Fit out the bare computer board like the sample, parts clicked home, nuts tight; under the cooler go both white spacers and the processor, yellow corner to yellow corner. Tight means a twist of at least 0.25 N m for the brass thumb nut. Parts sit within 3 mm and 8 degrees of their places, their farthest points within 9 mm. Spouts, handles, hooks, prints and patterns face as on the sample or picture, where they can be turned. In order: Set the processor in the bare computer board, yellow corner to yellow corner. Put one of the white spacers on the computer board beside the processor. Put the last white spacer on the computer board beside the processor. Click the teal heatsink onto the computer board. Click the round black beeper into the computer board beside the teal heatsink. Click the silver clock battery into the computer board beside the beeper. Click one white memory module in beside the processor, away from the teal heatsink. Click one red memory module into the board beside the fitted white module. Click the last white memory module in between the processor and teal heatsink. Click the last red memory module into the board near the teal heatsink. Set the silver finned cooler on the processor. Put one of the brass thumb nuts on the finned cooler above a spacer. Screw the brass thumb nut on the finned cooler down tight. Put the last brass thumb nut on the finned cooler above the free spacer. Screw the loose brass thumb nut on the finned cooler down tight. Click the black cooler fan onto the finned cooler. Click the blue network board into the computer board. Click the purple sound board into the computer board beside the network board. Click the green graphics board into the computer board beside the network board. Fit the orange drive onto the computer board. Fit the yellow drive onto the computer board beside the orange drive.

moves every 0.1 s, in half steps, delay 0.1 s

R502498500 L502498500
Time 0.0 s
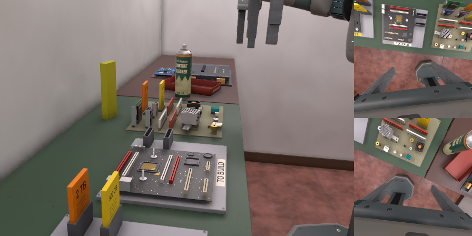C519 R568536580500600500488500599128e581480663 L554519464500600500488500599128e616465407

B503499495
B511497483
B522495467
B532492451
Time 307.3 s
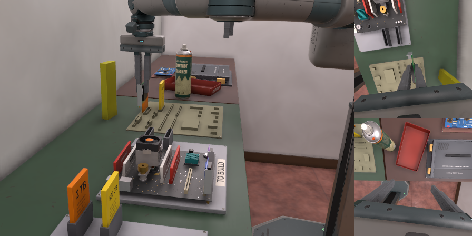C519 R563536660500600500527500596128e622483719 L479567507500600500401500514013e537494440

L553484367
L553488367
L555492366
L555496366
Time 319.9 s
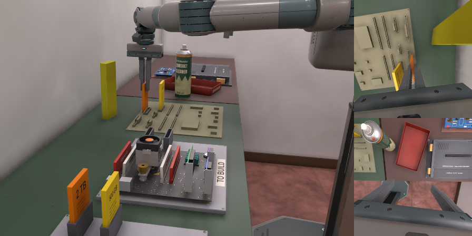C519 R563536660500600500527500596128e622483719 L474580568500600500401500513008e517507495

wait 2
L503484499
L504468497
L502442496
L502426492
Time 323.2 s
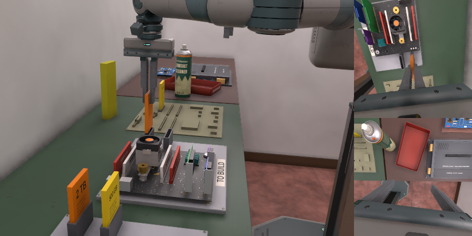C519 R563536660500600500527500596128e622483719 L484566480500600500401500514008e550499426

hold
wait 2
L502500501
L502504501
L503506499
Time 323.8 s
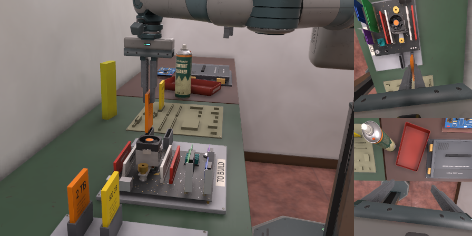C519 R563536660500600500527500596128e622483719 L484566481500600500401500514008e550499426

L503508499
L503510499
L504512502
L502516501
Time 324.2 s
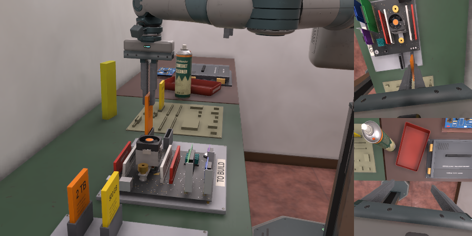C519 R563536660500600500527500596128e622483719 L484568480500600500401500514008e550499426

L504520502
L502520501
L502516501
hold
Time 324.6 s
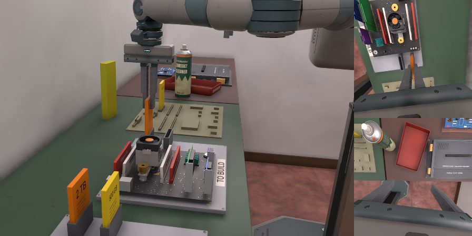C519 R563536660500600500527500596128e622483719 L484571480500600500401500514008e550501426

hold
hold
hold
L504514502
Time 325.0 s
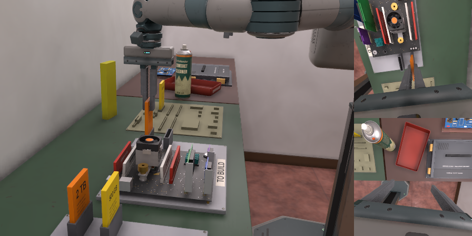C519 R563536660500600500527500596128e622483719 L484571480500600500401500514008e550501426

L504526502
L504536502
L502538501
L502540501
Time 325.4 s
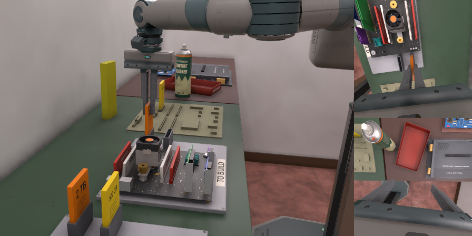C519 R563536660500600500527500596128e622483719 L484576480500600500401500514008e550502426

L503538499
L504528500
L504516502
L504512502
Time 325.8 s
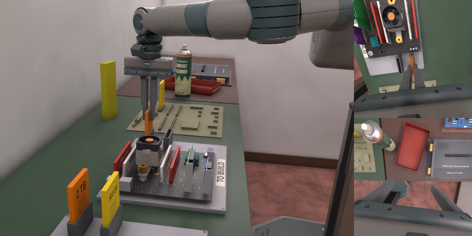C519 R564536660500600500527500596128e622483719 L484579480499600500401499514008e550503426

L502506501
L502504501
L502500501
hold
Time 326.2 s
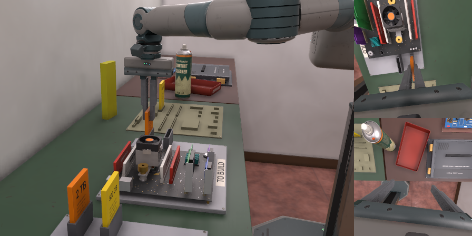C519 R563536660500600500527500596128e622483719 L484579480500600500401500514008e550503426

hold
L503498499
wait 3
L502498501500500500510
L502500501500500500507
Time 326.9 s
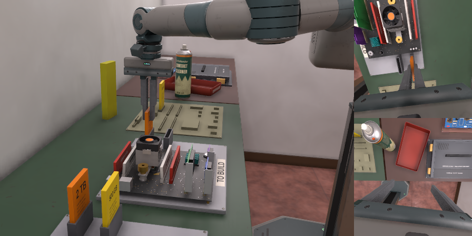C519 R563536660500600500527500596128e622483719 L484579480500600500401500514008e550503426

hold
L504500502
L504498502
L504488502
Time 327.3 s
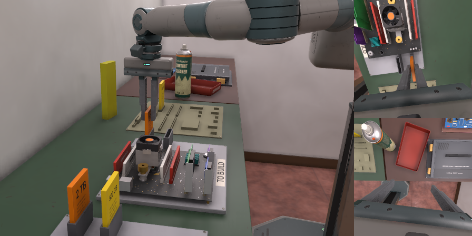C519 R563536660500600500527500596128e622483719 L484579480500600500401500514015e550503426

L502476501
L502454501
L503438504
L502438517
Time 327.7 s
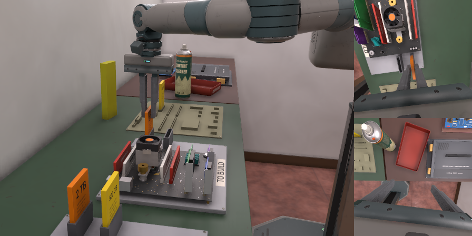C519 R563536660500600500527500596128e622483719 L484575481500600500401500514015e550502426

L504452536
L506472566
L507486591500500500503
L508494615
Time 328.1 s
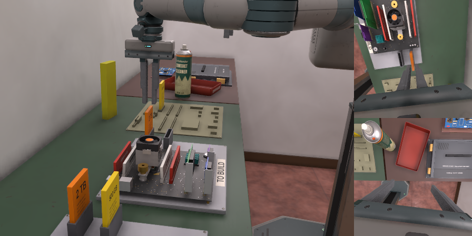C519 R563536660500600500527500596128e622483719 L484567486500600500401500514015e547500428

L509498626e441502571
Re498498499 L511498632e438498581
L512498634
L512498634
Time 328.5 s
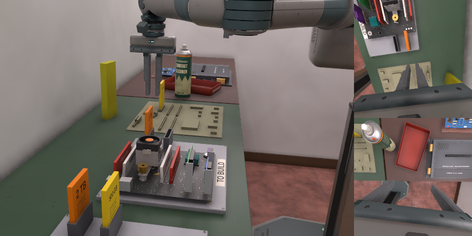C519 R563536660500600500527500596128e622482719 L485567506500600500401500514018e538500439

L512496634
L510496633
L510498633502500501503
L510498633
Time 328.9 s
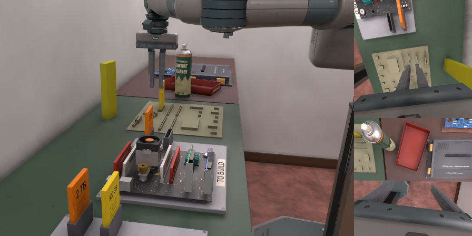C519 R563536660500600500527500596128e622482719 L487567532500600500401500514018e526501459

L510498633
L511498632e463496616
L510498629
L508498616499502502500
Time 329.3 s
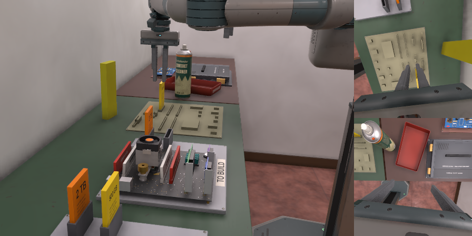C519 R563536660500600500527500596128e622483719 L488567556500600500401500514021e519501479

L507498600
L506504571
L505512543502500501500
L504512518
